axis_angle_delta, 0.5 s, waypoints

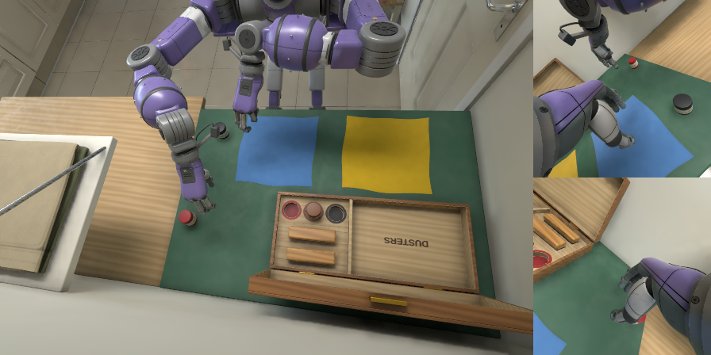R 696 -154 129, 0 0 -100, 99 14 0, 45, tips 15 17 124, 23 77 125, 6 77 126, -10 40 66. L 453 -71 143, -1 0 -100, -97 23 1, 56, tips 15 -13 124, 24 -83 126, 6 -84 125, -10 -40 66. Base. Camera 890 152 838, -33 -20 -92, -11 98 -17

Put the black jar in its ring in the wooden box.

right position: 0.5 -1.6 0.2; rotation: 0.00 0.00 1.00 2.0; gripper: 4.6; thumb: 0.0 0.0 0.0; middle: 0.0 0.0 0.0; ring: 0.0 0.0 0.0
left position: -1.4 -13.1 -6.4; rotation: -0.03 -0.03 -1.00 9.4; gripper: 5.8; thumb: 0.0 0.3 0.0; index: 0.0 0.0 0.0; middle: 0.0 0.0 0.0; ring: 0.0 0.1 0.0
base: 0.0 0.0 0.0
